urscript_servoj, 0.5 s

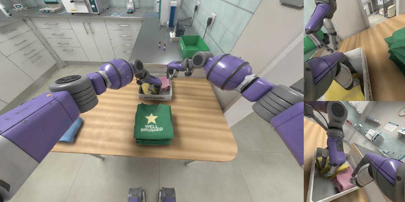R joints 90 35 -68 71 83 -42 -20, 661 -109 909, 15 14 -98, 69 70 20, 0, tips 15 38 124, 16 56 126, 7 44 75, -10 40 66. L joints 96 10 -86 43 109 -52 -52, 608 -25 827, -7 -3 -100, -30 95 -1, 5, tips 16 -32 122, 16 -62 124, 7 -43 66, -10 -40 59. Torso joints 435. Base. Head 0 52. Camera 160 0 1311, 62 0 -78, 0 -100 0
servoj([1.5740, 0.6103, -1.1883, 1.2363, 1.4462, -0.7383, -0.3484]) # right
rq_move(255) # right
set_thumb([0.015, 0.038, 0.124]) # right
set_index([0.016, 0.056, 0.126]) # right
set_middle([0.007, 0.044, 0.075]) # right
set_ring([-0.010, 0.040, 0.066]) # right
servoj([1.6698, 0.1699, -1.4994, 0.7444, 1.8974, -0.9062, -0.9067]) # left
rq_move(241) # left
set_thumb([0.016, -0.032, 0.122]) # left
set_index([0.016, -0.062, 0.124]) # left
set_middle([0.007, -0.043, 0.066]) # left
set_ring([-0.010, -0.040, 0.059]) # left
set_torso([0.435])
set_base([0.000, 0.000, 0.0000])
set_head([-0.0017, 0.9019])

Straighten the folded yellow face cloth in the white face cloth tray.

servoj([1.5747, 0.6089, -1.1880, 1.2337, 1.4472, -0.7389, -0.3499]) # right
servoj([1.6612, 0.1893, -1.4964, 0.7630, 1.8943, -0.9022, -0.9106]) # left
rq_move(255) # left
set_thumb([0.016, -0.043, 0.120]) # left
set_index([0.017, -0.050, 0.121]) # left
set_middle([0.007, -0.044, 0.064]) # left
set_ring([-0.010, -0.043, 0.056]) # left
set_base([0.000, 0.000, 0.0001])
